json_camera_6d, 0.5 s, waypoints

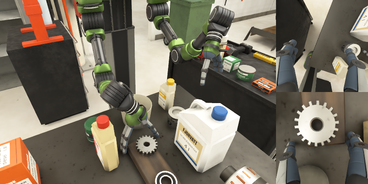R 8 199 737, 13 94 31, -88 25 -41, 126, tips 0 -83 142, 12 74 147, -12 74 147. L 319 -74 804, 16 87 47, -70 44 -57, 126, tips 0 75 145, 12 -74 147, -12 -74 147. Camera 1601, -1 -80 -61
{"right": {"position": [0.008, 0.199, 0.737], "rotation": [0.462, 0.223, -0.859, -0.878, 0.253, -0.406], "gripper": 0.126, "thumb": [0.000, -0.083, 0.142], "index": [0.012, 0.074, 0.147], "middle": [-0.012, 0.074, 0.147]}, "left": {"position": [0.319, -0.074, 0.804], "rotation": [0.697, 0.240, -0.675, -0.699, 0.438, -0.566], "gripper": 0.126, "thumb": [0.000, 0.075, 0.145], "index": [0.012, -0.074, 0.147], "middle": [-0.012, -0.074, 0.147]}}

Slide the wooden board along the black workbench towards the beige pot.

{"right": {"position": [0.007, 0.194, 0.733], "rotation": [0.464, 0.222, -0.858, -0.878, 0.245, -0.412], "gripper": 0.126, "thumb": [0.000, -0.075, 0.146], "index": [0.012, 0.074, 0.147], "middle": [-0.012, 0.073, 0.147]}, "left": {"position": [0.318, -0.074, 0.804], "rotation": [0.697, 0.240, -0.675, -0.699, 0.438, -0.566], "gripper": 0.126, "thumb": [0.000, 0.075, 0.145], "index": [0.012, -0.074, 0.147], "middle": [-0.012, -0.074, 0.147]}}
